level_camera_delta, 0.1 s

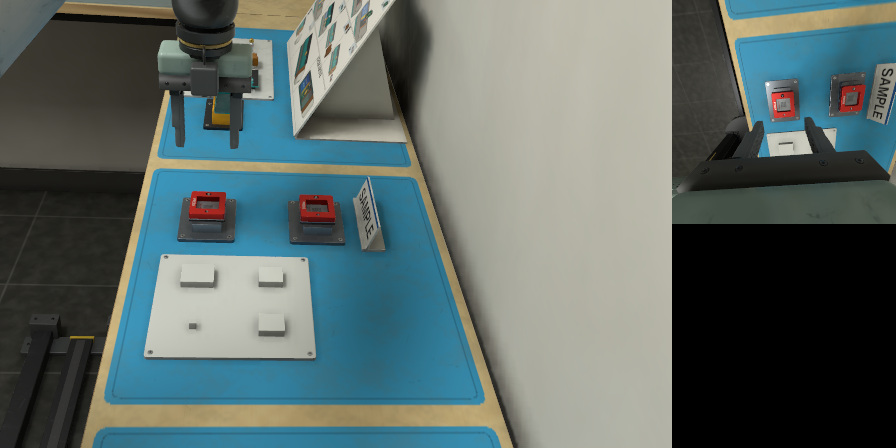R -125 488 914, 1 100 0, 100 -1 8, 58. Camera 1440, 5 55 83, 100 -9 0

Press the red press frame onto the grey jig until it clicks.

done
